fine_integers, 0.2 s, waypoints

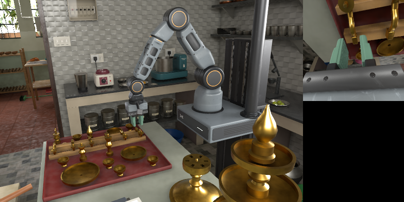R 416 -65 84, 0 -5 -100, 100 0 0, 26. Base. Camera 727 946 528, -34 -89 -31, -93 37 -3
41586,-6526,8364,21957,22027,-573,2597,0,0,0

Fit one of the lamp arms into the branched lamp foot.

41598,-6823,6558,21963,22027,-576,2597,2,0,0
